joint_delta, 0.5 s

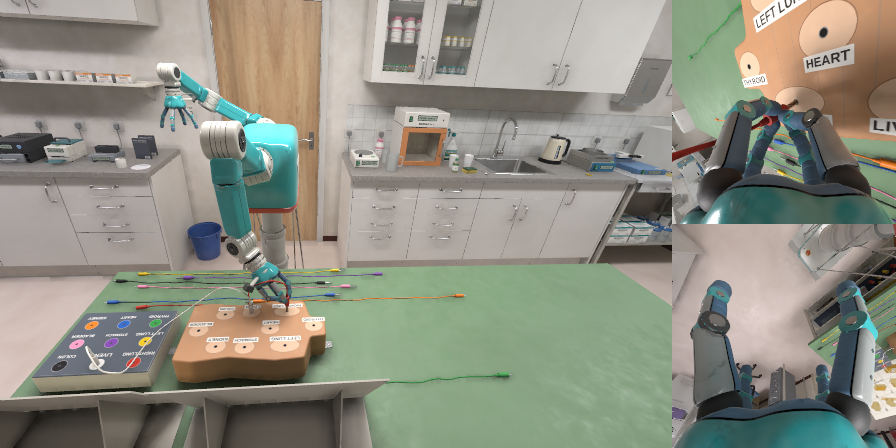R joints 104 45 -53 91 113 -115 -13, 398 -125 1336, -1 0 -100, 0 100 0, 126, tips 0 -73 123, 72 0 123, 0 72 123, -72 0 123. L joints -15 127 -76 130 -117 36 60, -90 619 978, -55 26 -79, 77 52 -37, 2, tips 0 1 120, 13 0 121, 0 -15 122, -6 0 123. Torso joints 556. Base. Camera -155 1350 1625, -10 -88 -47, -99 9 5

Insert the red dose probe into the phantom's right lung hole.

Rt500500500m500500500 L501491502495498505502498t500480484i470500476m500532475r533500470 B500500500
